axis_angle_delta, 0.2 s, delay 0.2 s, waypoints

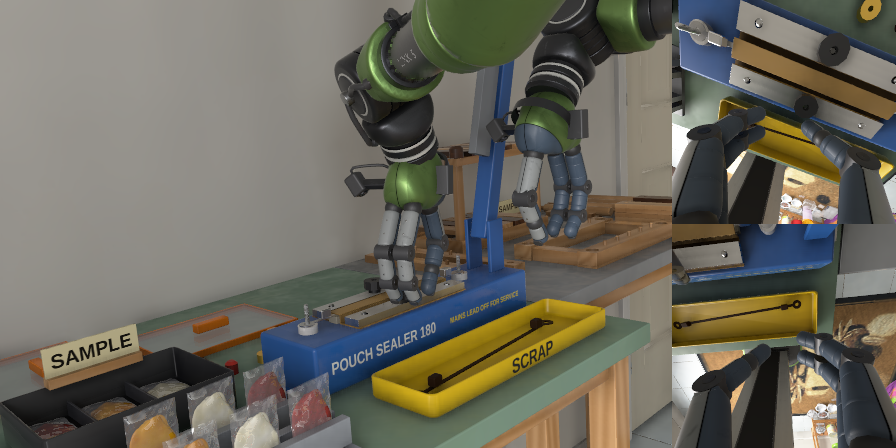R 328 -130 132, 0 0 -100, 0 -100 0, 28, tips 0 -23 145, 12 22 146, -12 22 146. L 407 17 87, -3 12 -99, 26 -96 -12, 39, tips 0 28 145, 12 -28 147, -12 -28 147. Base. Camera -113 570 292, 75 -64 -17, -66 -75 -9

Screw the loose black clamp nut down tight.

right position: 0.0 0.0 0.0; rotation: 0.58 -0.70 0.42 0.3; gripper: 2.9; thumb: 0.0 0.0 0.1; index: 0.0 0.0 0.0; middle: 0.0 0.0 0.0
left position: 0.8 -0.7 0.0; gripper: 3.3; thumb: 0.0 -0.2 0.0; index: 0.0 0.3 0.0; middle: 0.0 0.3 0.0
base: 0.0 0.0 0.0
